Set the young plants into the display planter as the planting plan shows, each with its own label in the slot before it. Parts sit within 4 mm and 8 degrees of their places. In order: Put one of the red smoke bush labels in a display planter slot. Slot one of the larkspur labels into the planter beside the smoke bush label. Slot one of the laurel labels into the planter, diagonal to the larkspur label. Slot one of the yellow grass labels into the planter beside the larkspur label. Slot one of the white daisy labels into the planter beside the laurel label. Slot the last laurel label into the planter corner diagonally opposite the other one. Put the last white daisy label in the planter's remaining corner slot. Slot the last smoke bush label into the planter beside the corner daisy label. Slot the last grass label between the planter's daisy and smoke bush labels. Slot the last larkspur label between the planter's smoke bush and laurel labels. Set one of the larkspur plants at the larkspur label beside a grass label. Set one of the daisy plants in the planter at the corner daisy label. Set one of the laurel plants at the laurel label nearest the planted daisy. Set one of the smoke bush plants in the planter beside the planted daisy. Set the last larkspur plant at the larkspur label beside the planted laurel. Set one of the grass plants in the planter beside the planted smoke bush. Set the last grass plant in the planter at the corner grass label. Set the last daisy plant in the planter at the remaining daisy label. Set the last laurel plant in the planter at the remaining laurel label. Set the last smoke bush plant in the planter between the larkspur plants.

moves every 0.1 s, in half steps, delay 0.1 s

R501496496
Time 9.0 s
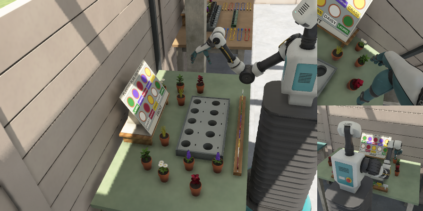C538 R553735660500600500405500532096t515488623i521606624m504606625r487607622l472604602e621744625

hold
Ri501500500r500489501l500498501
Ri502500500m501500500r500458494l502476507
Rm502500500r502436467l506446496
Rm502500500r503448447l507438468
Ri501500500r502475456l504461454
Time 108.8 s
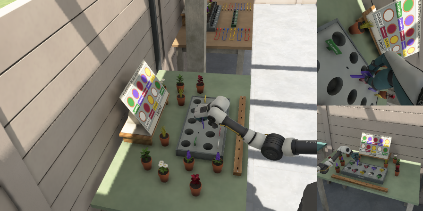C538 R538765548515587547404502527000t515539624i523553625m507553625r490542556l478541551e611747471

R476532506
R491524501
R501512498
R503502497501500503500
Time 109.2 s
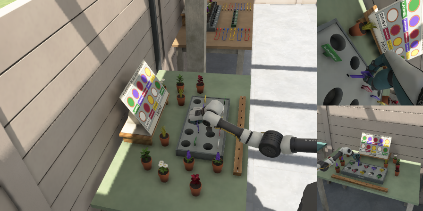C538 R533771550514587548404501527000t515539624i523553625m507553625r490542556l478541551e608741471

hold
hold
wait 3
R503494497
hold
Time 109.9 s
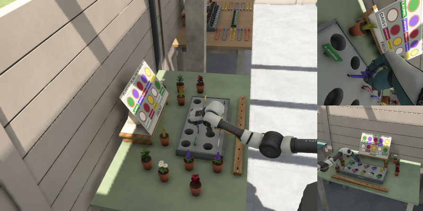C538 R533771550513587548404500527000t515539624i523553625m507553625r490542556l478541551e608742471

hold
hold
R501498496501500503500
R502502494503500508500
R505506493504500510500
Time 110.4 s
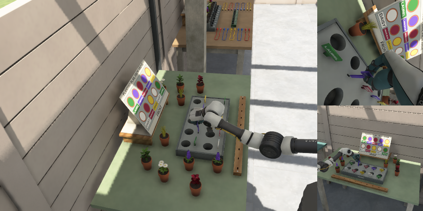C538 R533771550512587548404499527000t515539624i523553625m507553625r490542556l478541551e609743471

R504508495
R501508496i498491497m498490495r500501499l500501500
R501508496
R501510496
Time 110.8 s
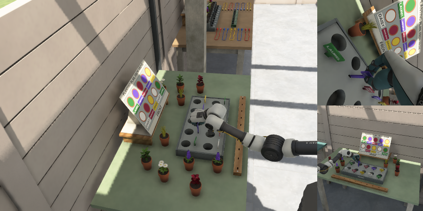C538 R533774550509586550404494527000t515539624i524553626m507553625r490542556l478541551e611747470

R501510496
R501496496
hold
hold
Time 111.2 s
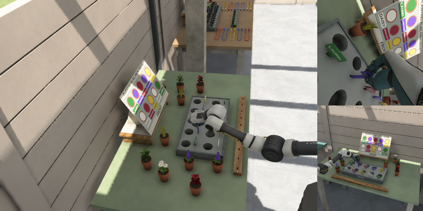C538 R533774549509586550404494527000t515539624i524553626m507553625r490543556l478542551e611748470

hold
hold
hold
R501494496
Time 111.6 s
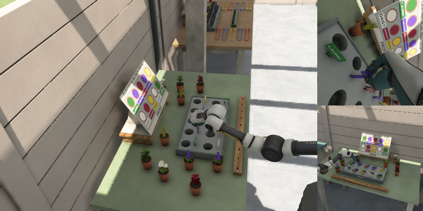C538 R533774550509586550404495527000t515539624i524553626m507553625r490543556l478542551e611748470

R501486496
R501478496
R501480496
hold
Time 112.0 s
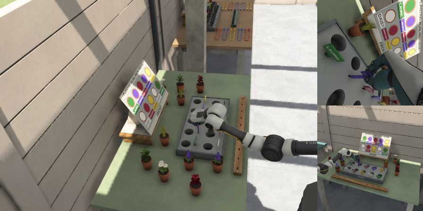C538 R533772550509586550404495527000t515539624i524553626m507553625r490543556l478542551e611747470

hold
hold
R503498499499498502500
R503502499498494506500
R503506499498494506500
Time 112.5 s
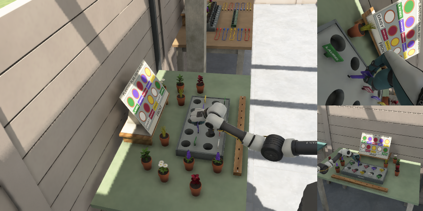C538 R533772550508587549404494526000t515539624i524553626m507553625r490543556l478542551e611747470

R503508499499496504500
R503508499
R501506496
R501506496
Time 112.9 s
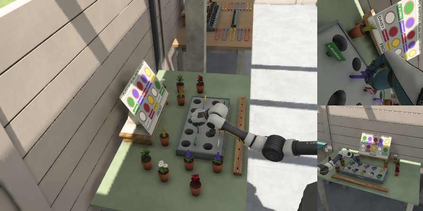C538 R533774550505587548403492524000t515539624i524553626m507553625r490543556l478542551e612749471

R501506496
R501508496
R501508498
R501508496
